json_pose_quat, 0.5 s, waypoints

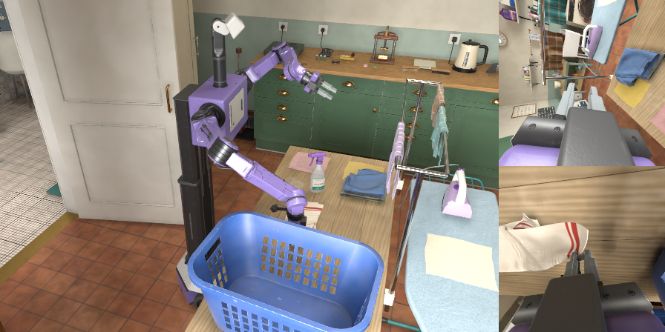R 509 -409 878, -1 10 -99, 7 -99 -10, 13. L 546 146 1295, 90 -3 -43, -43 2 -90, 28. Base. Camera 733 -1700 2032, -26 81 -53, 95 30 -1
{"right": {"position": [0.509, -0.409, 0.878], "rotation": [0.050, -0.998, -0.035, 0.004], "gripper": 0.013}, "left": {"position": [0.546, 0.146, 1.295], "rotation": [0.371, -0.586, 0.608, -0.386], "gripper": 0.028}, "base": [0.000, 0.000, 0.000]}

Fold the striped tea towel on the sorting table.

{"right": {"position": [0.509, -0.421, 0.824], "rotation": [0.068, -0.997, -0.033, 0.003], "gripper": 0.009}}
